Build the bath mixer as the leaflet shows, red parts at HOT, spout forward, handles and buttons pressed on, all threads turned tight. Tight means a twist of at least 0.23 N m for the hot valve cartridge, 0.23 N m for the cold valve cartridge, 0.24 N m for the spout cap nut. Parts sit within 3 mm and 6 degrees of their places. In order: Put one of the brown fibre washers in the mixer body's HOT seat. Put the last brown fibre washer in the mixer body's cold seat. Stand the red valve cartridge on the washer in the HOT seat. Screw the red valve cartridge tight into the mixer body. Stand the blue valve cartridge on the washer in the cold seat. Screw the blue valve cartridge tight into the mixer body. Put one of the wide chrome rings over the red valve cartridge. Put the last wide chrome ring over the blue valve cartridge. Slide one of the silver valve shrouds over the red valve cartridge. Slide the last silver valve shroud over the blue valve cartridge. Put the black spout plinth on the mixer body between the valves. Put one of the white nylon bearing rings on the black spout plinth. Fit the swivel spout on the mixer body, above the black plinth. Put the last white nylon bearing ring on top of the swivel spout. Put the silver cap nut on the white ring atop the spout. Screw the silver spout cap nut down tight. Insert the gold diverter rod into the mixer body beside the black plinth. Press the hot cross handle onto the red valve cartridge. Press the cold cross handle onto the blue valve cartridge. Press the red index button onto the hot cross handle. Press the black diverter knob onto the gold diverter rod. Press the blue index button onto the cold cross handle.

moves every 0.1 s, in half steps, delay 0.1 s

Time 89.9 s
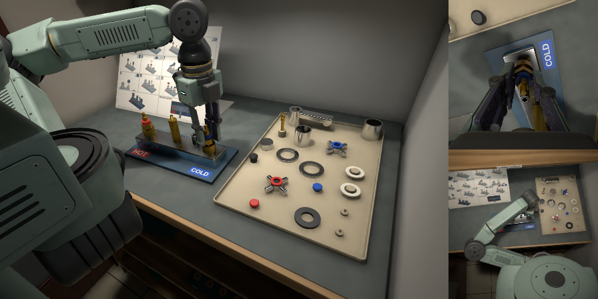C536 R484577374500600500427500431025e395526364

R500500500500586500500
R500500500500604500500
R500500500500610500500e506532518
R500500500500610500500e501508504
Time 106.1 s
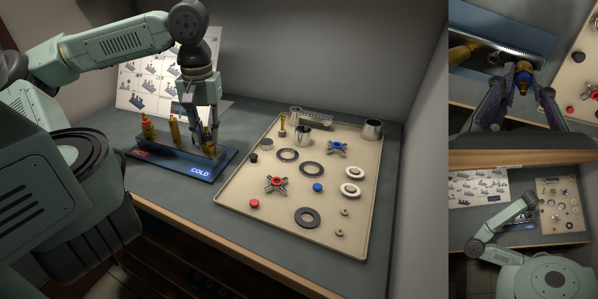C536 R484577374500600500592500461025e395535369

R501500502500586500500e501502502
R500500500500562500500
R500500500500534500500
R500500500500514500500
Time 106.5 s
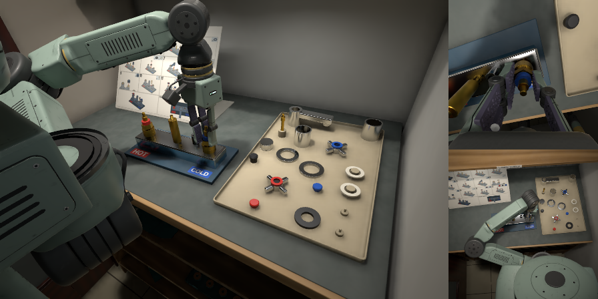C536 R484577374500600500566500425025e396537370

hold
hold
R500500500500504500510
hold
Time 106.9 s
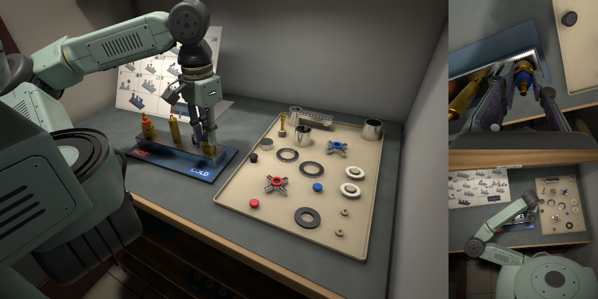C536 R484577374500600500565500424027e396537370

hold
hold
R500492500500500500500
R503476500500496500500
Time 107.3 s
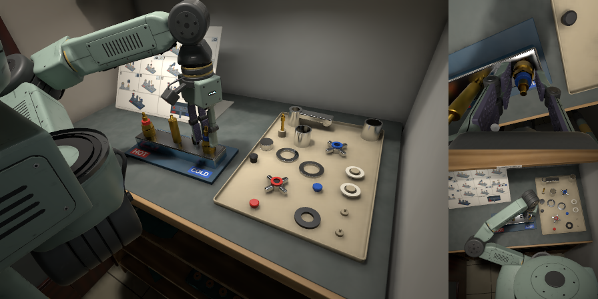C536 R484577374500600500564500423035e396537370

R511458502500488500529
R524446502500476500500e526450499
R539448499500468500500e536438499
R552460500500466500500
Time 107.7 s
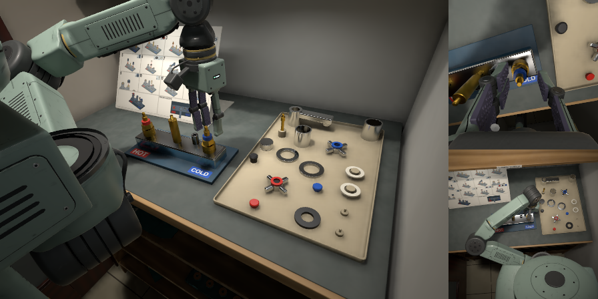C536 R489567374500600500575500434051e401528370

R563482502500468500500
R571504503500464500500
R576524502502462499500e566496534
R574538503502462499500e568518543
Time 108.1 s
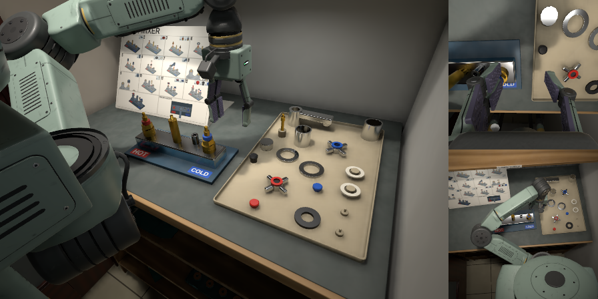C536 R503566375499600500589500455064e414521374

R574548503500462497500e570534546
R573548502500462497500e567524535
R573548502500462500500e569522531
R573548502500462500500e572532532
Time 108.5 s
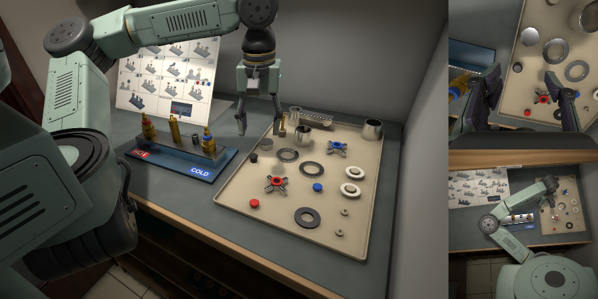C536 R519576375499600499598500482064e430526383

R567548501502464499500e562528524
R560546501502464499500
R543540501502472499500
R526532501500480497500
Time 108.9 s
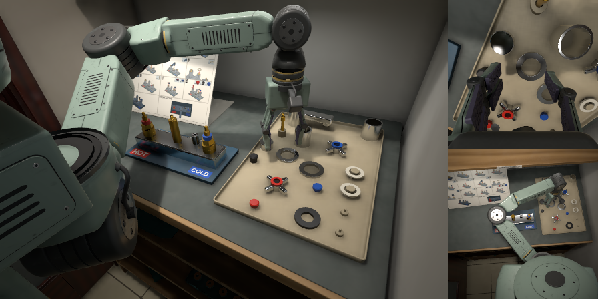C536 R531586375499600500600501507064e442530386

R513522501500488497500
hold
hold
R498500501500500500500
